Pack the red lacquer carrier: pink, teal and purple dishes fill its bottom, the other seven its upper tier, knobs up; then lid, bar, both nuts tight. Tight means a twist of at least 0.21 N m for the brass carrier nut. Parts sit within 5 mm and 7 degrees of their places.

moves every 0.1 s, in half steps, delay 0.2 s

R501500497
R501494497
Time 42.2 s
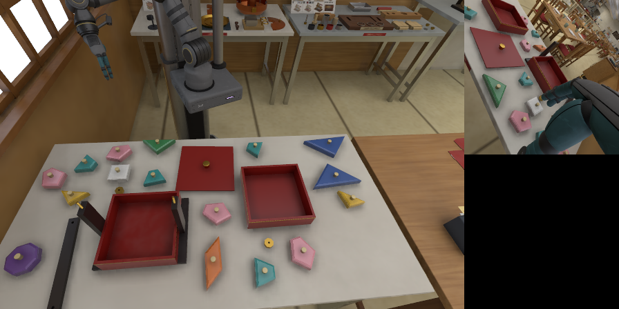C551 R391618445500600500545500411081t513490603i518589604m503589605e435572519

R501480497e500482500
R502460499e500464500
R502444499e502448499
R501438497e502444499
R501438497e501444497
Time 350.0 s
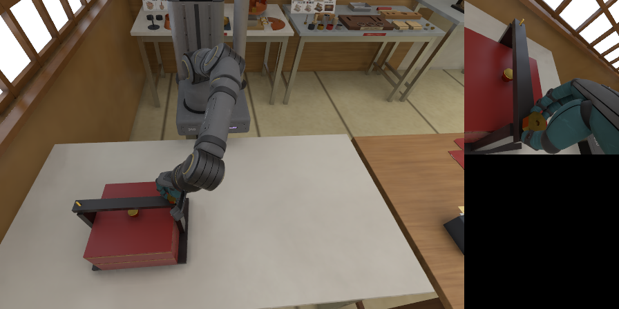C551 R467636325499600500418500557021t514520605i521554605m505554606e499580390

hold
hold
hold
R500500500500500500500
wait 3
R500500500500498500500t499512497i498493498m500493497
R503500501499496498500t500504499i499498499m500498499
R503500501501494497500t500499500i500501500m500501500
R503500501502486499500t500499500i500501500m500501500
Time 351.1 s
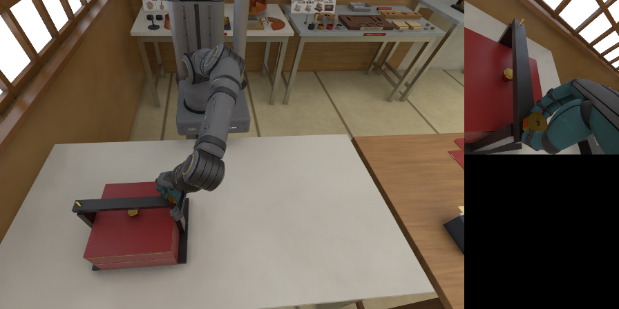C551 R467636325499600500417500556022t514520604i520554605m505555606e499580390

R500500500500450500500t500498500i500501500m500502500
R499498498500408500500t500497500i500502500m500502500
R500498500500374500500t500494500i500506500m500507500
R500498500500358500500t499495500i500508500m500508499
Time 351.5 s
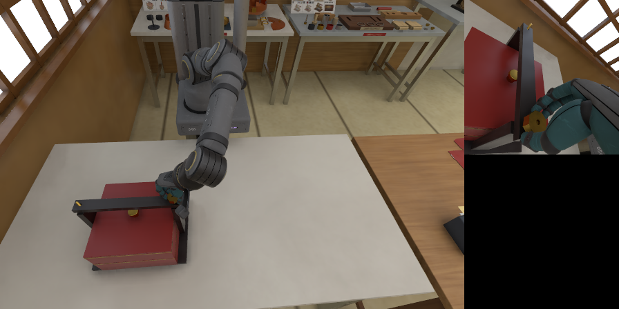C551 R467636325500600500407500536027t514518605i521557606m505558606e501575395

R501500502500352500500t499498500i500506500m500505499
R503500501498352501500i500502500
R503502501498352501500t499501500
R503502501500354500500
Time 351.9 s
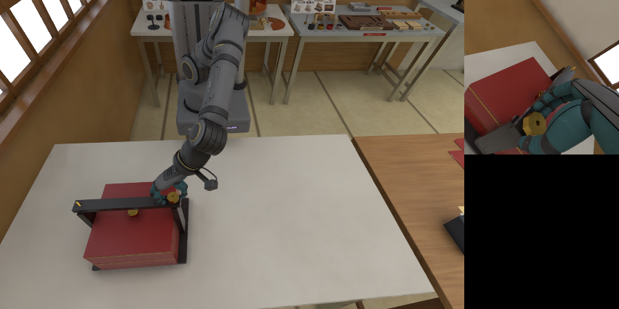C551 R467636325501600501409501458038t513514605i521564606m505564605e499559410

R503500501498368501500
R500494500496386500500
R497494499496400500500
R496492497496406502500
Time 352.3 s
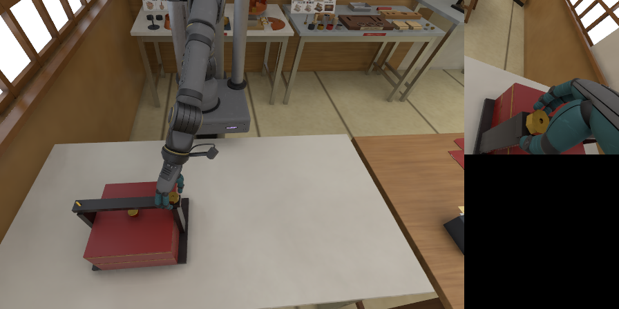C551 R467637325501600502457502410037t513514605i521564606m505564605e487552416

R496492497496406502500
R498492496497404499500
R500494496498392496500
R500494496498376496500
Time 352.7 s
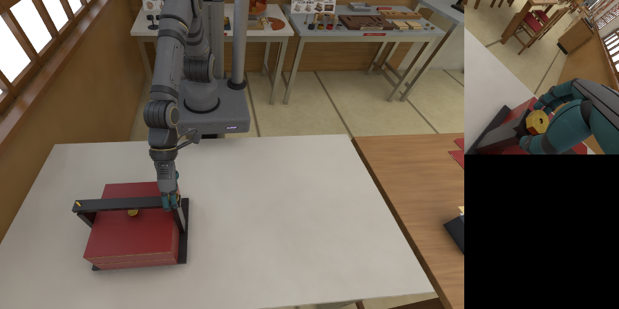C551 R467636325498600502516502401037t513514605i521564606m505564605e469551417

R501494497497362495500
R499496498497354495500
R497496499498352496500
R496500500499352498500
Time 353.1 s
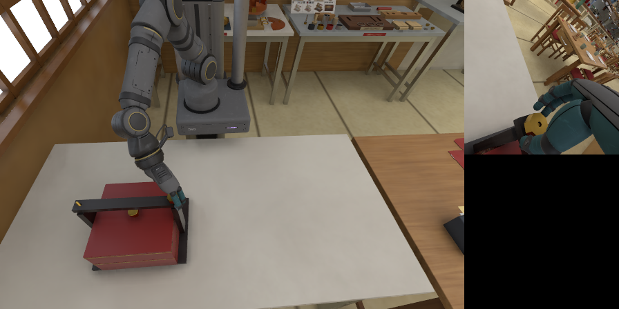C551 R468636325499600501578501437037t513514605i521564606m505564605e456558410

R496500502499354498500
R495502503502356499500
R495502503502388499500
R496502502503432501500
